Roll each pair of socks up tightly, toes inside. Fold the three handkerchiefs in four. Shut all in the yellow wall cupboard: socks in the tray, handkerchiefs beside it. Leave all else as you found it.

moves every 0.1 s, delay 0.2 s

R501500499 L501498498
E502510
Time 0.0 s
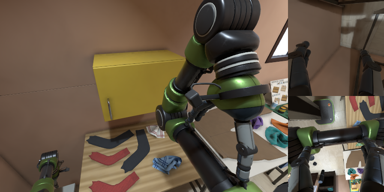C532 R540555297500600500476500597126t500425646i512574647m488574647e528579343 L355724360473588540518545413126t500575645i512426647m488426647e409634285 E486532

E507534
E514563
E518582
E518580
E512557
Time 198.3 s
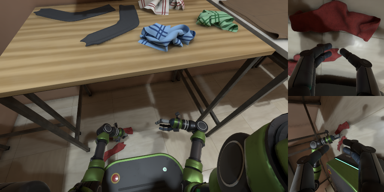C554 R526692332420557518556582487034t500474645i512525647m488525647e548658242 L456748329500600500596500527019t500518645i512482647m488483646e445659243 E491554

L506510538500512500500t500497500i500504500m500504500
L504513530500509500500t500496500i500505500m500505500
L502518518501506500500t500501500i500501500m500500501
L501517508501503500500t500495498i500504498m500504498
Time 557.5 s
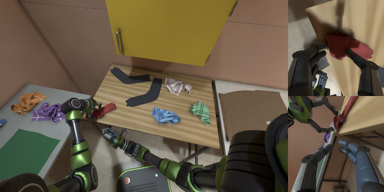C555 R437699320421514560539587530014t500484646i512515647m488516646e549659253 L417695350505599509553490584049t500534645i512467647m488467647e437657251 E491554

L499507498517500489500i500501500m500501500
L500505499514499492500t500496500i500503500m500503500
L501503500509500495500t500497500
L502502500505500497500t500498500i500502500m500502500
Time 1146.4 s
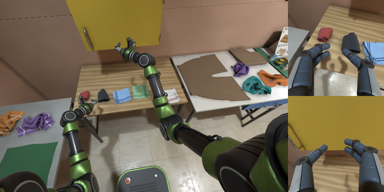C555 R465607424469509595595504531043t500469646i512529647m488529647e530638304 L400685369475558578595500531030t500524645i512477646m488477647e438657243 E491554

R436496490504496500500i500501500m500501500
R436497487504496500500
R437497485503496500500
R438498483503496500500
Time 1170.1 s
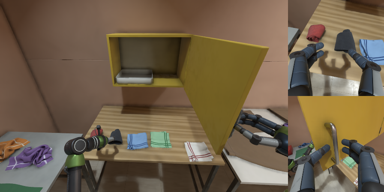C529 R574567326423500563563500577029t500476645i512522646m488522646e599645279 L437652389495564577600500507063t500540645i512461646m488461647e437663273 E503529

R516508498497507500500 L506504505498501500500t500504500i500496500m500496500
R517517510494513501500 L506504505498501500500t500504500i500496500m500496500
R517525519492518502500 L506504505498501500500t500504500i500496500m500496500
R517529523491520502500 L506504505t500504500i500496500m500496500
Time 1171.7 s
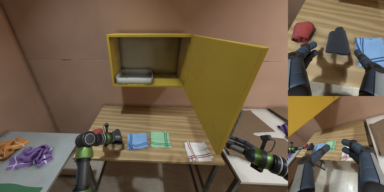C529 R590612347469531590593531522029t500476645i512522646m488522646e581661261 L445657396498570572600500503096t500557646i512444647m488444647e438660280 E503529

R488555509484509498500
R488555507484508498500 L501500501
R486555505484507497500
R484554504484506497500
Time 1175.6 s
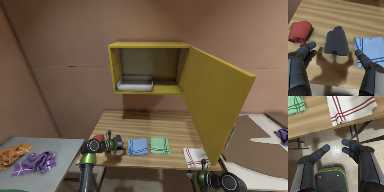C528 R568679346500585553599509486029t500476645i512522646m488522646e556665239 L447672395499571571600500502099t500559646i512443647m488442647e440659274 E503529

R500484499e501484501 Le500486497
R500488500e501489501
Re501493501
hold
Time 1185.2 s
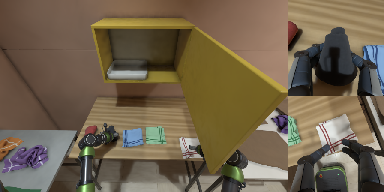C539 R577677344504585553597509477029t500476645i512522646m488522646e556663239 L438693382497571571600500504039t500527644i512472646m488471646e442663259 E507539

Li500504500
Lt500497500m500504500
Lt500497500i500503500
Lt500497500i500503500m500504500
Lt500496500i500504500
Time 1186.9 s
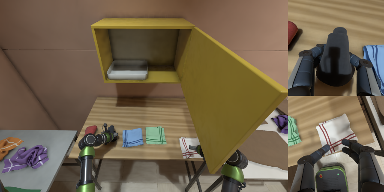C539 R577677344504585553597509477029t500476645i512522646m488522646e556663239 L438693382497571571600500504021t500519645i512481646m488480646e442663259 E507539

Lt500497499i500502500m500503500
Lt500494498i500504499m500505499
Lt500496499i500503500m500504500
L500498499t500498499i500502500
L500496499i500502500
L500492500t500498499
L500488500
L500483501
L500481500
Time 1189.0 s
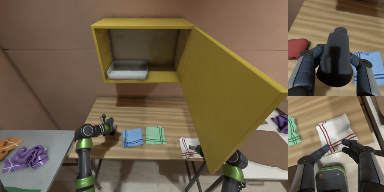C539 R577677344504585553597509477029t500476645i512522646m488522646e556663239 L440673384497571571600500504020t500519645i512481646m488481646e441662264 E507539

L505481501
L504484501
L503489500
hold
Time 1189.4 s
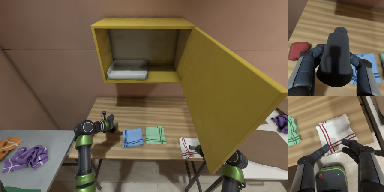C539 R577677344504585553597509477029t500476645i512522646m488522646e556663239 L442666385497571571600500504020t500519645i512481646m488481646e441662267 E507539

hold
hold
L501498499
L504492500t500497499i500503499
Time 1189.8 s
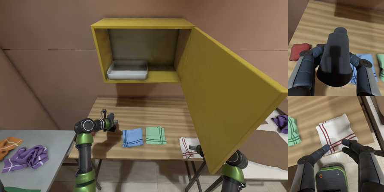C539 R577677344504585553597509477029t500476645i512522646m488522646e556663239 L442663385497571571600500504020t500519645i512481646m488481646e441661268 E507539

L509484501501501500500
L512477502
L514473503502501500500m500503499
L515471503502501500500t500496499
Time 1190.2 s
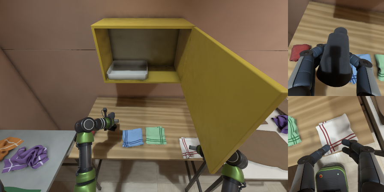C539 R577677344504585553597509477029t500476645i512522646m488522646e556663239 L444661385498570571600500504020t500518645i512482646m488481646e441661269 E507539

L517470503502501500500i500503499
L518468504502501500500
L518468504502501500500
L519466504502501500500
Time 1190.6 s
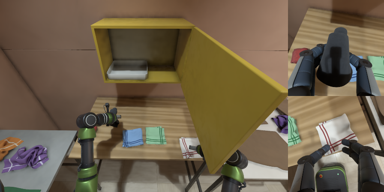C539 R577677344504585553597509477029t500476645i512522646m488522646e556663238 L449651387498569572600500503019t500518645i512482646m488482646e441660273 E507539

L519466504502502500500t500498500
L519464505502502500500i500502500
L519464505502501500500m500502500
L520463505503501500500
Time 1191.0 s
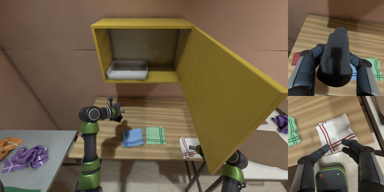C539 R577677344504585553597509477029t500476645i512522646m488522646e556663238 L455641388499567574600500501019t500518645i512482646m488482646e442658280 E507539

L521463505t500498500
L521462505503501500500i500502500m500502500
L521462504
L521462505503500500500t500498499
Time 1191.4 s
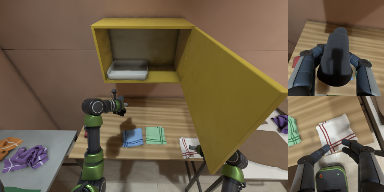C539 R577677344504585553597509477029t500476645i512522646m488522646e556663238 L462629390500565576600500500020t500519646i512482647m488481647e444655288 E507539

L521462505503500500500
L522463506503501500500
L522463506503501500500
L521464507503501500500
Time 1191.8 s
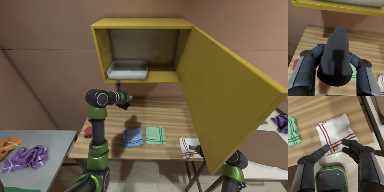C539 R577677344504585553597509477029t500476645i512522646m488522646e556663238 L469616392500563577600500500020t500519645i512482647m488481647e447651296 E507539

L521465507t500498500
L520467509503500499500
L521468510
L521470511502501500500
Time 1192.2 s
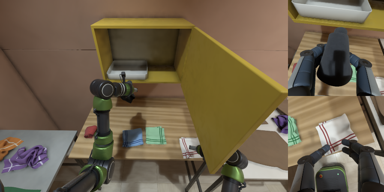C539 R577677344504585553597509477029t500476645i512522646m488522646e556663238 L476605395501561579600500499021t500519646i512482647m488481647e452645305 E507539

L520471513502501500500
L520472514502501500500
L519474515
L519475515502501500500
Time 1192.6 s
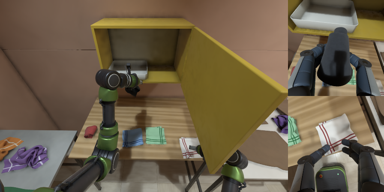C539 R577677343504585553597509477029t500476645i512522646m488522646e556663238 L483595399501559581600500498021t500519646i512482647m488481647e456638312 E507539

L518477515
L517478515
L515480514
L510486510501500500500
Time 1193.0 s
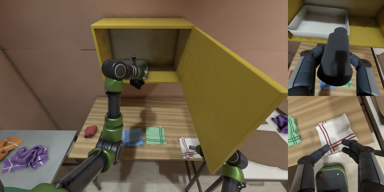C539 R577677343504585553597509477029t500476645i512522646m488522646e556663238 L489587405502558581600500498021t500519646i512482647m488481647e461631318 E507539

hold
hold
hold
hold
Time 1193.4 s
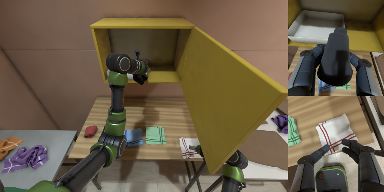C539 R577677343504585553597509477029t500476645i512522646m488522646e556663238 L493583408502558582600500498021t500519646i512482647m488481647e463626322 E507539

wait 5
L498498503
L497496509
L496495514
L496494516
L497495517
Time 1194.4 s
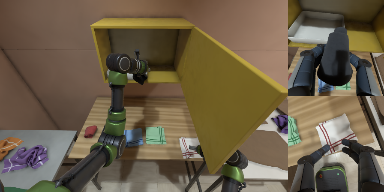C539 R577677343504585553597509477029t500476645i512522646m488522646e556663238 L493583409502557582600500498021t500519646i512482647m488481647e463625322 E507539

L497495518
L497496519
L497497519
L497498520
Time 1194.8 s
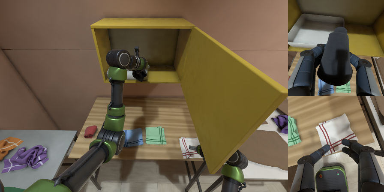C539 R577677343504585553597509477029t500476645i512522646m488522646e556663238 L492581415502558582600500497021t500519646i512482647m488481647e462622325 E507539

L498498521
L498499522
L499499522
L498499522
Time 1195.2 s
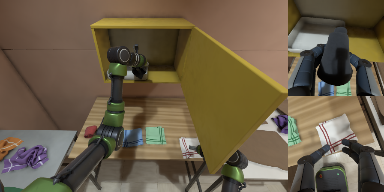C539 R577677343504585553597509477029t500476645i512522646m488522646e556663238 L491581422502558582600500498021t500519646i512482647m488481647e462618327 E507539

L498500523
L498499524499500500500
L498499524
L499499524
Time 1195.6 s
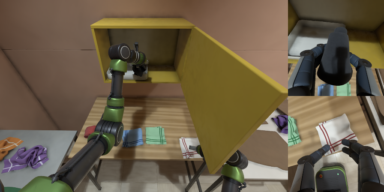C539 R577677343504585553597509477029t500476645i512522646m488522646e556663238 L491581430502558582600500497021t500519646i512482647m488481647e461614330 E507539

L499500523
L499501523499500500500
L499502524498500500500
L499503525497501500500
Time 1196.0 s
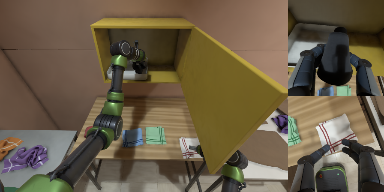C539 R577677343504585553597509477029t500476645i512522646m488522646e556663238 L490581439502559581600500498021t500519646i512482647m488481647e460608333 E507539

L499506525497501500500
L499508523496500500500
L498510519496500500500
L499513513496500500500
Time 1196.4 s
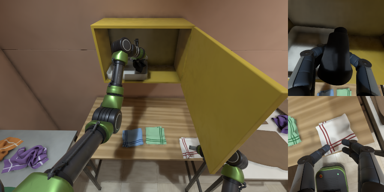C539 R577677343504585553597509477029t500476645i512522646m488522646e556663238 L490582447502561579600501497021t500519646i512482647m488481647e460601336 E507539

L499516508496500500500
L499519504495500499500
L498521502495500500500
L497522501495500500500
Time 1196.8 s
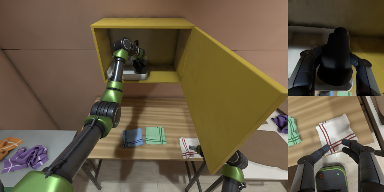C539 R577677343504585553597509477029t500476645i512522646m488522646e556663238 L490587453502565576600501497021t500519646i512482647m488481647e459595338 E507539

L496521500496500500500
L493519499
L490517499498500500500
L488515499
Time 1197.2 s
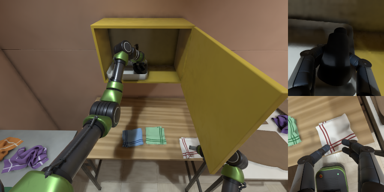C539 R577677343504585553597509477029t500476645i512522646m488522646e556663238 L490594454502569572600500497021t500519646i512482647m488481647e459595338 E507539

L488514499
L488514498
L489512498
L492507499
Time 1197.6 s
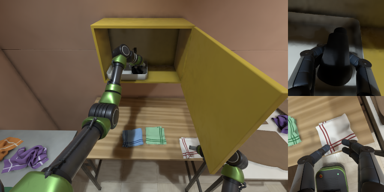C539 R577677343504585553597509477029t500476645i512522646m488522646e556663238 L486600454502571571600500497021t500519646i512482647m488481647e457598337 E507539

L496503499
hold
hold
hold
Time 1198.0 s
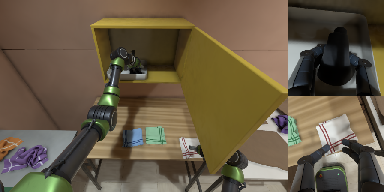C539 R577677343504585553597509477029t500476645i512522646m488522646e556663238 L484603454502571571600500497021t500519646i512482647m488481647e455600337 E507539

hold
Lt500499499i500501499m500501499
Lt500501500i500499500m500499500
L499499498t500503500i500498500m500498500
Li500498500
Lm500499499
L499499499t500503499i500497499m500497499
Lt500503499i500497499m500497499
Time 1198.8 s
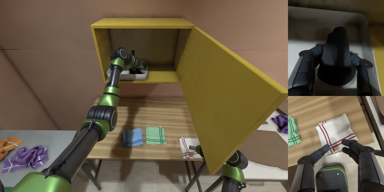C539 R577677343504585553597509477029t500476645i512522646m488522646e556663238 L483603454502571571600500497026t500522646i512479647m488479647e455600337 E507539

Li500498500
Lm500499500
Lt500502500i500498500m500498500
Li500498500
L499499498t500503500i500496500m500496500
hold
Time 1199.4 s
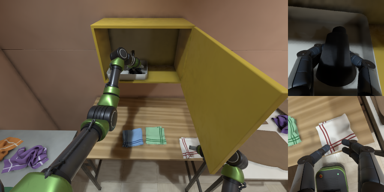C539 R577677343504585553597509477029t500476645i512522646m488522646e556663238 L483603454502571571600500497034t500526645i512475647m488475646e455600337 E507539

Lt500502500
L499499499
Lt500503500i500497500m500497500
hold
hold
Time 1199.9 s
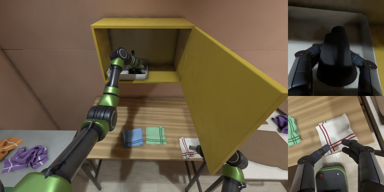C539 R577677343504585553597509477029t500476645i512522646m488522646e556663238 L483603454502571571600500497040t500529645i512472647m488472646e455600337 E507539

hold
L499498498t500503500i500497500m500497500
hold
hold
L499499499
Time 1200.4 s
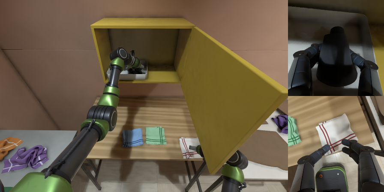C539 R577677343504585553597509477029t500476645i512522646m488522646e556663238 L483603454502571571600500497047t500533645i512469647m488468646e455600337 E507539

Lt500503500i500497500m500497500
L499499499
hold
hold
Lt500503500i500497500m500497500
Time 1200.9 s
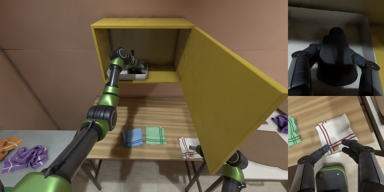C539 R577677343504585553597509477029t500476645i512522646m488522646e556663238 L483603454502571571600500497054t500536645i512465647m488465646e455600337 E507539

L499499498
hold
hold
Lt500503500i500497500m500497500
L499499499
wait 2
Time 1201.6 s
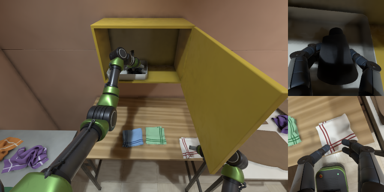C539 R577677343504585553597509477029t500476645i512522646m488522646e556663238 L483603454502571571600500497062t500540645i512461647m488461646e455600337 E507539

Lt500503500i500497500m500497500
hold
L499499498
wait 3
L500498498
L500492495
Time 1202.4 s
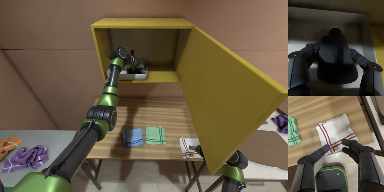C539 R577677343504585553597509477029t500476645i512522646m488522646e556663238 L482603454502571571600500497069t500544645i512458647m488458646e455600337 E507539

L500484491
L499478486
L499475483501500500500
L498474479502500500500
L498474477503500500500
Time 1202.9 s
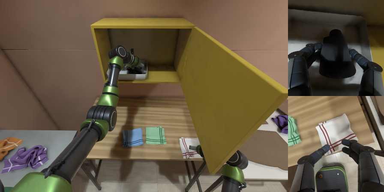C539 R577677343504585553597509477029t500476645i512522646m488522646e556663238 L482599452502571571600500497070t500544645i512458647m488458646e455600337 E507539

L497474474503500500500
L497476472503500500500
L497480470503500500500
L496484468503500500500
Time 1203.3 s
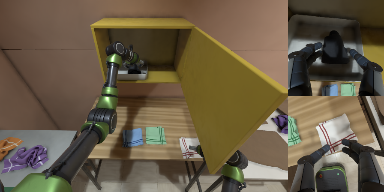C539 R577677343504585553597509477029t500476645i512522646m488522646e556663238 L482591445502569573600500497070t500544645i512458647m488458646e455604336 E507539

L495489467503500500500
L493490467
L492492467502500500500
L491493467502500500500
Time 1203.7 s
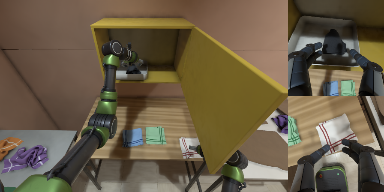C539 R577677343504585553597509477029t500476645i512522646m488522646e556663238 L480585435502566575600500497070t500544645i512458647m488458646e455610333 E507539

L490494467503500500500
L489495468
L489496469502500500500
L490498472502500500500
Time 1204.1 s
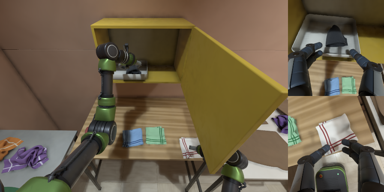C539 R577677343504585553597509477029t500476645i512522646m488522646e556663238 L478583425502564577600500497070t500544645i512458647m488458646e453616330 E507539

L493499480
hold
hold
hold
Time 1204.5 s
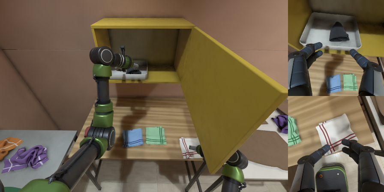C539 R577677343504585553597509477029t500476645i512522646m488522646e556663238 L475582416502561579600500497070t500544645i512458647m488458646e452621327 E507539

hold
L492505490i500499500m500499500
L484511480t500502500i500498500m500498500
L476518472500499500500
L473521469t500502500i500497500m500497500
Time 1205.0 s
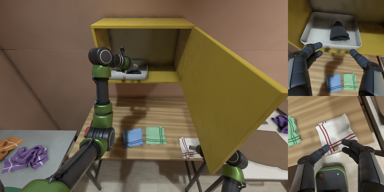C539 R577677343504585553597509477029t500476645i512522646m488522646e556663238 L474583415502561579600500497070t500544645i512458647m488458646e451622326 E507539

L472524469i500498500
L471527470500499500500t500502500i500498500m500498500
L469529472499499500500
L468531474t500502500i500498500m500498500
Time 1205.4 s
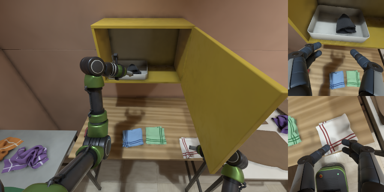C539 R577677343504585553597509477029t500476645i512522646m488522646e556663238 L466589406502561579600500498074t500546645i512455647m488455646e446630320 E507539

L466534477498499500500
L465536479t500502500i500498500m500498500
L463539482498499500500i500498500
L462541483498499500500t500502500i500498500m500498500
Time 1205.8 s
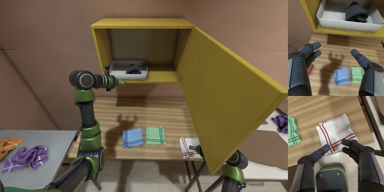C539 R577677343504585553597509477029t500476645i512522646m488522646e556663238 L455599397501562579600500499077t500548645i512454647m488453646e440640311 E507539

L462543484i500498500
L461545485498499500500t500502500i500498500m500497500
L461547485498500500500i500498500
L462548486497500500500t500502500i500498500
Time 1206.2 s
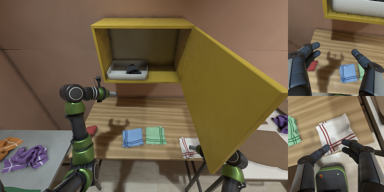C539 R577677344504585553597509477029t500476645i512522646m488522646e556663238 L443613392500563577600500500081t500550645i512452647m488452646e435648300 E507539

L462548486i500498500
L463548486498499500500t500502500i500498500m500498500
L464548485498499500500
L466548485498499500500t500502500i500498500m500498500
